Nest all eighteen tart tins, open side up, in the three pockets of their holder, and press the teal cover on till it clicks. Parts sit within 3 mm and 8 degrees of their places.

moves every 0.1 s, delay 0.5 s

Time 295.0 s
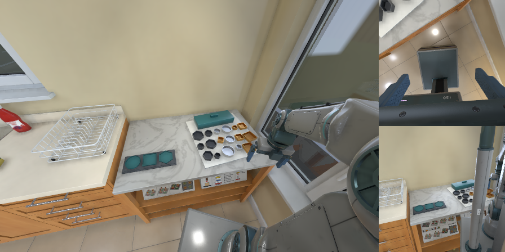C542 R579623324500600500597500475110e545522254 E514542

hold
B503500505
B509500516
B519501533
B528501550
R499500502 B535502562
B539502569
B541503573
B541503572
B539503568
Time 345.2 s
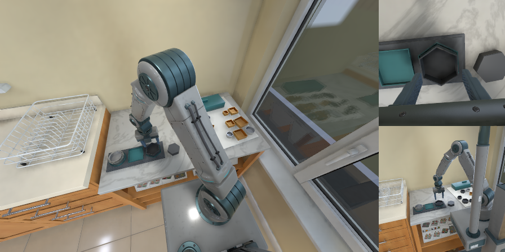C551 R445663347500600501597500523078e488536311 E485551

R524516502500511500500
R511510501500507500500
hold
hold
R500500500
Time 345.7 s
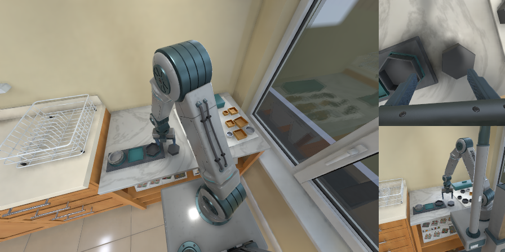C551 R468666349500600501600500497084e496533311 E485551

R502500501
R510498505500498500500
R521496509500497500500
R536496516499494500500
R547498521499493500500
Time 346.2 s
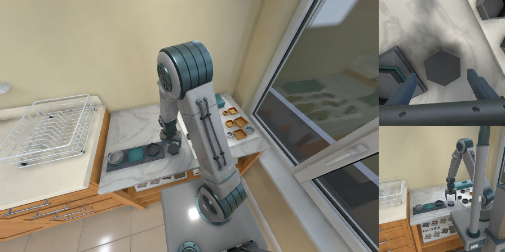C551 R474671350500600501599500487084e497534314 E485551

R552499524500492500500
R553499524500492499500
R553499524500492499500
R554500524500492500500
R554500524500492500500
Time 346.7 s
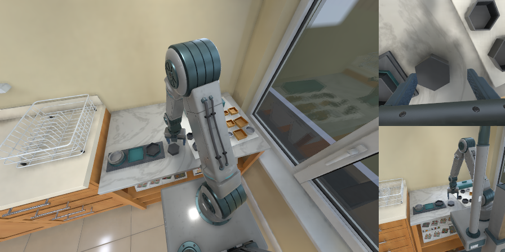C551 R482669354500600501600500491084e503533316 E485551

R554500524500492499500
R553500524500492499500
R553500524500492500500
R553500524500492500500
R553500524501492499500
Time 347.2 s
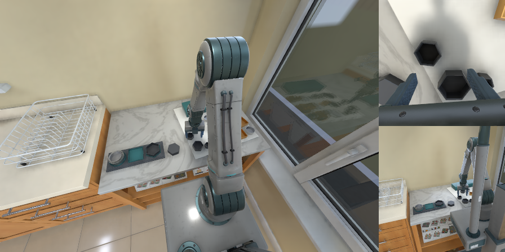C551 R510669366500600500600500506084e519534323 E485551

R553500524501492499500
R554499524500492499500
R554499524500492500500
R553500523500492500500
R553500523500492499500
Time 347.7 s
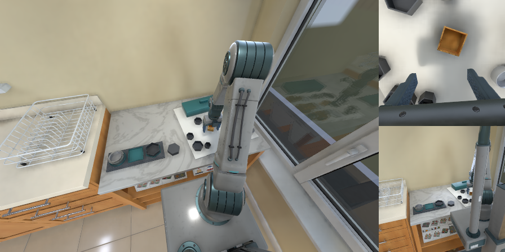C551 R538669379500600500598500521084e536538328 E485551

R553500524500492499500
R552501524500492500500e533523507
R550502523501492500500
R542504518501493499500
R529505513500495499500
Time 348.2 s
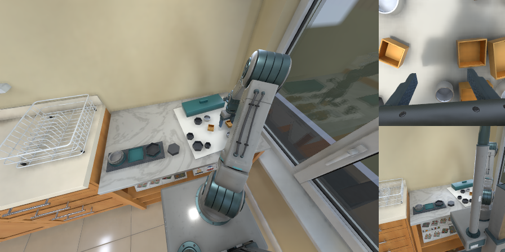C551 R566669391500600500594500535084e552545333 E485551

R514503507
R505501502
hold
hold
R498506500
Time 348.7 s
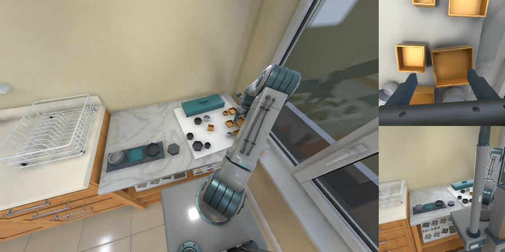C551 R592670403501600500587499549084e567557337 E485551

R497512500
R498515500
R500514500
R500508500
hold
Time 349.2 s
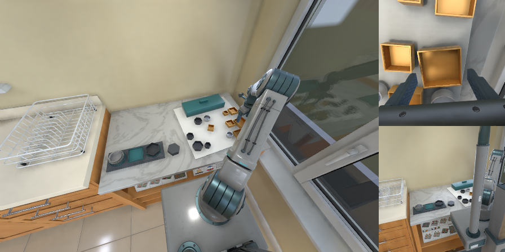C551 R596671404501600500586499550084e569560338 E485551

hold
R500500500
R500500500500501500490
hold
hold
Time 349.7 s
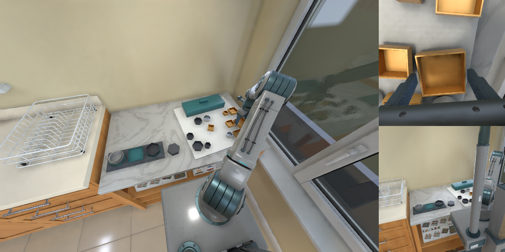C551 R595677404501600500586499550084e570563340 E485551

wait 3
R500489500
R498478499
R487468495
R473466489
R459473485500501500500
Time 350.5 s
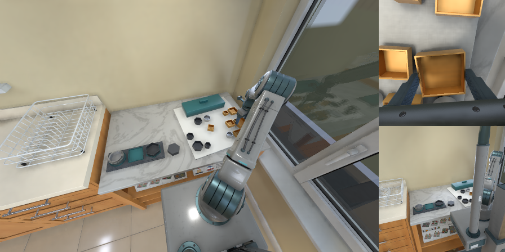C551 R595677404501600500587499549078e570563340 E485551

R451484482500502501500
R448493481500502501500
R447497481500502500500
R446499481500502500500
R447499481499502500500
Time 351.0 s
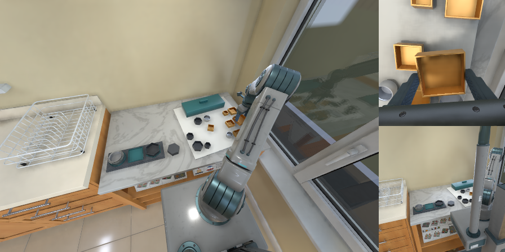C551 R590666402501600500587499549078e565554335 E485551

R448500480499502501500
R447500480500502501500
R446500480500502500500
R447499481500502500500
R447500481500502501500
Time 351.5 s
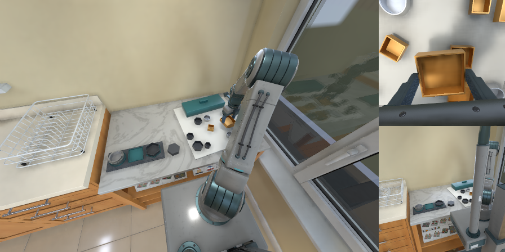C551 R563662393501600501589498546078e551542329 E485551

R447500481500502501500
R447500480500502500500
R447499480500502500500
R447499480500502501500
R447499481500502501500
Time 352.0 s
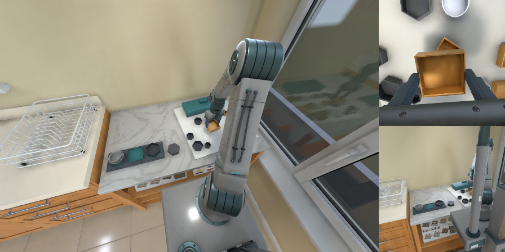C551 R535662382501600501590499543078e536535325 E485551

R447500481499502500500
R446500481499502500500
R446500480500502501500
R447500480500502501500
R447500480500502500500
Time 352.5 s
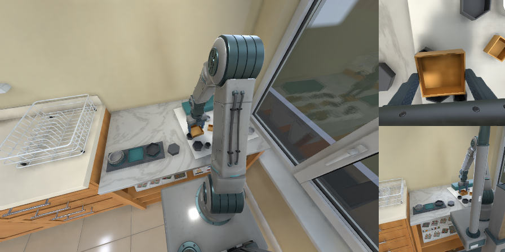C551 R507661372500600501592499539078e523532321 E485551

R447500481500502500500
R447499481500502501500
R447499480500502501500
R447499480500502500500
R447500481500502500500
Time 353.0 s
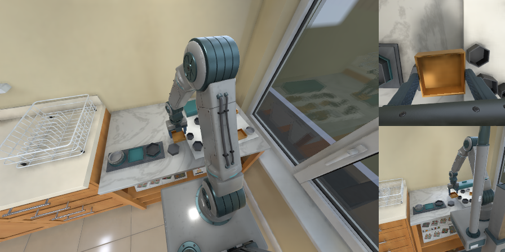C551 R479662362500600500594500535078e509532318 E485551

R447500481500502501500
R448500481500502501500
R448502480500502501500
R451505482500502500500e473515497
R462508486500502500500e477515500
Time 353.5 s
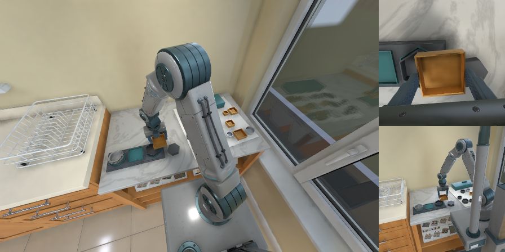C551 R451662352500600500595499532078e494535314 E485551

R474509491
R487506495
hold
hold
hold
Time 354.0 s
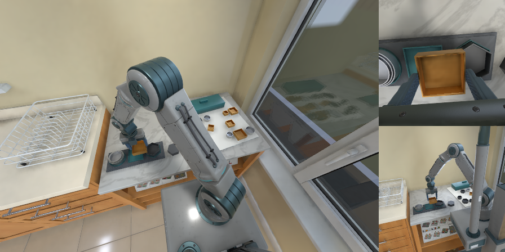C551 R424663342500600500596500528078e479542312 E485551

R500500500
hold
R500503500
R500508500500501500500
R500513499
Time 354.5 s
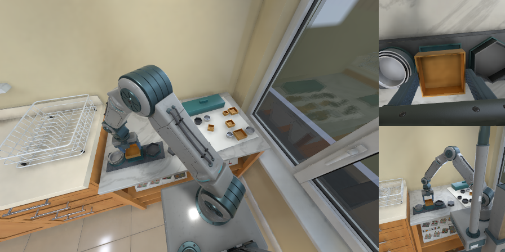C551 R417666339500600500596500527078e474545312 E485551

R500516499
R500516500
R500515500
R500511500
hold
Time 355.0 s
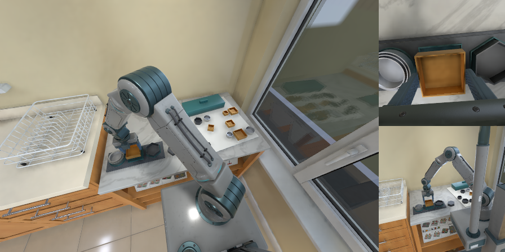C551 R417668339500600500596500526078e474546312 E485551

hold
R501500500500500501510
R501500500500500501508
hold
hold
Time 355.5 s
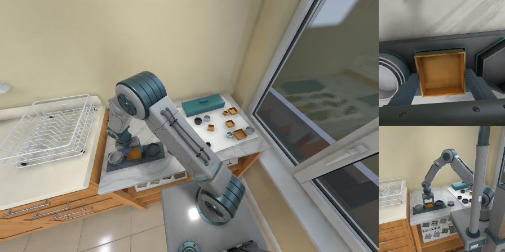C551 R417675339500600500597500526078e470550314 E485551

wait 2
R502490501
R508481502
R526480506
R544487509500499499500
R554493512
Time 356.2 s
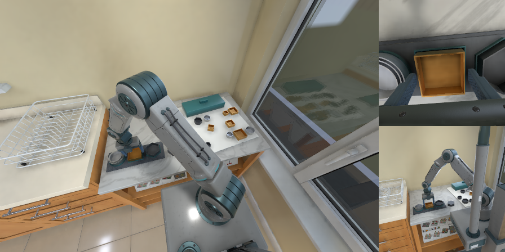C551 R417675339499600500596500526086e470550314 E485551

R556497512500499500500
R556499512500499500500
R556500512
R556500513500499499500
R556500513
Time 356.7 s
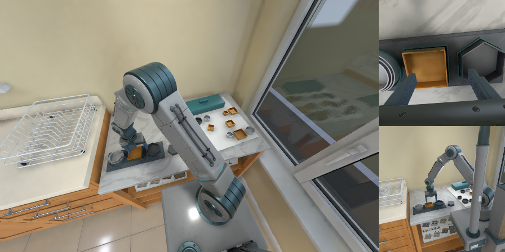C551 R427668341500600501596500527086e478543313 E485551

R556500513500499499500
R556500512
R556500512500499500500
R556500513
R556500513500499500500
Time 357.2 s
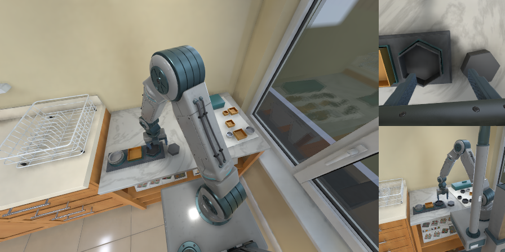C551 R456668348500600501596500528086e494535315 E485551

R556500512
R557500512500499499500
R557499513
R556500513500499499500
R556500513e533502503
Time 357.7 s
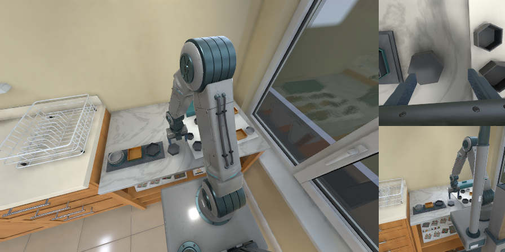C551 R485667354500600501595500530086e510532317 E485551

R556500513
R557500512500499500500
R556500512
R556500512
R556499513500499499500
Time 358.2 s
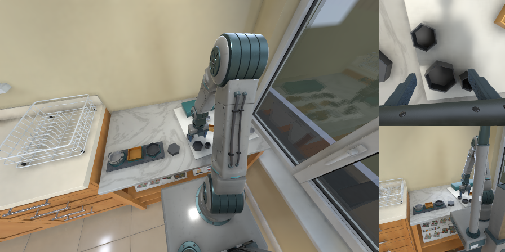C551 R515667361500600501595500532086e526531319 E485551

R556500513
R556500512
R556501512
R555502512500499500500
R552505511
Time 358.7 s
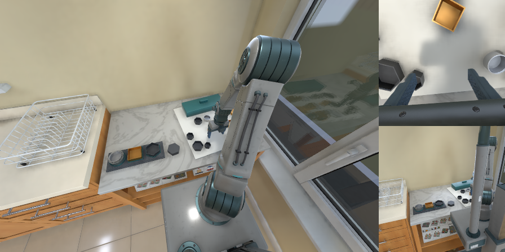C551 R544667367500600501594500533086e543533320 E485551

R541508509500499499500
R528510506
R513507503
hold
R500500500
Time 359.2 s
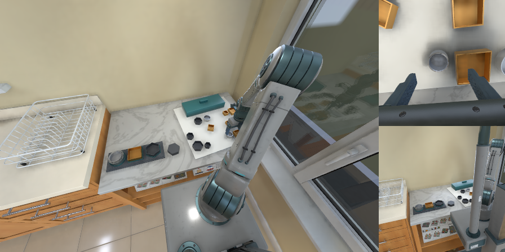C551 R574668374500600500594500534086e558539322 E485551

hold
R500501501500500500491
R500506501
R499511501
R499513500
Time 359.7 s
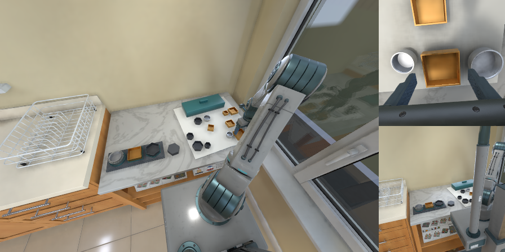C551 R587671376501600500594499535086e565544324 E485551

R500512500
R500508500
hold
hold
hold
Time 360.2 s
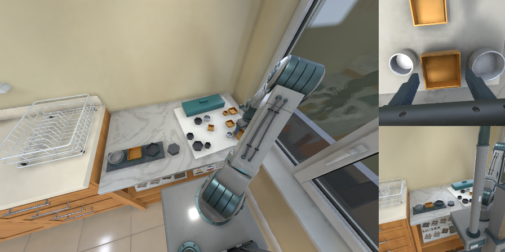C551 R587674377501600500594499535077e566546325 E485551

R500500499500500500488
hold
hold
hold
hold
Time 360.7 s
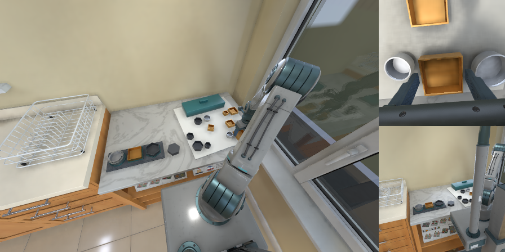C551 R586677377501600500594499535077e567547327 E485551

hold
R500488500
R498475500
R486465497
R470464493500501500500
R455472490
R447484489
R444493488
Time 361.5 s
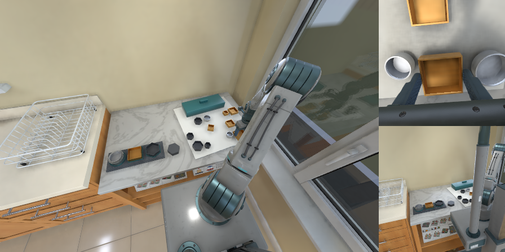C551 R586676376501600500594499535069e566546326 E485551

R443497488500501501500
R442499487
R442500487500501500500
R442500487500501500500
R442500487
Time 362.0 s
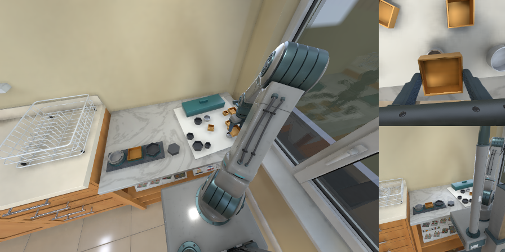C551 R570661373501600501594499534069e554535318 E485551

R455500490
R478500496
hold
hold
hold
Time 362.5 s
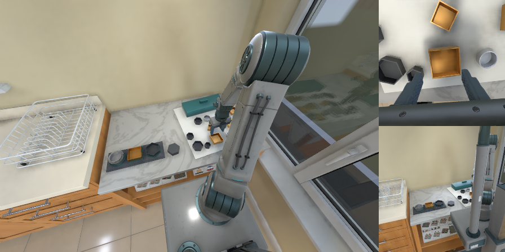C551 R540660366501600501595499533065e539529314 E485551

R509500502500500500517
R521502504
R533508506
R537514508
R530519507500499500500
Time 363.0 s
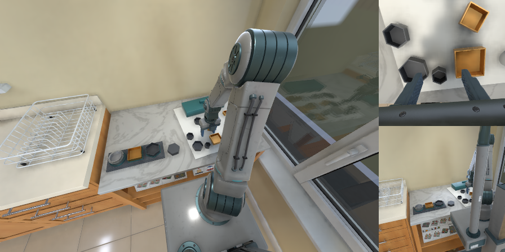C551 R528660364501600501595499532065e533529313 E485551

R518519504
R507512501
R502504500
hold
hold
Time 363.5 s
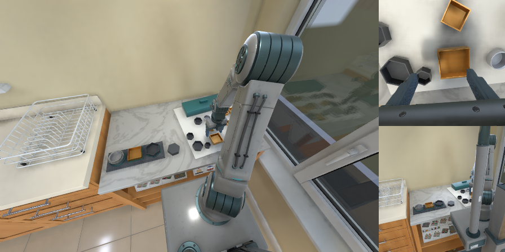C551 R539663366501600501595499532082e539531317 E485551

R500508500
R500517500
R500521500
R499519500
R499511500
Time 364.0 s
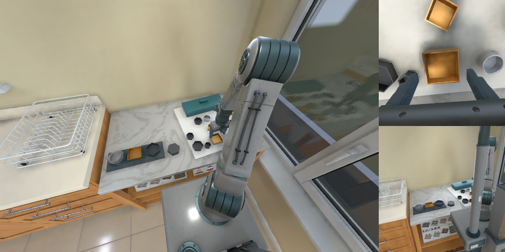C551 R544668367501600501594499533082e542534321 E485551

R500504500
hold
hold
R500500500500500500483
hold
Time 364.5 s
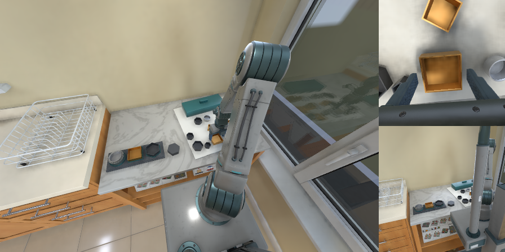C551 R544676367501600500594499533082e543538327 E485551

hold
hold
hold
hold
R500489500
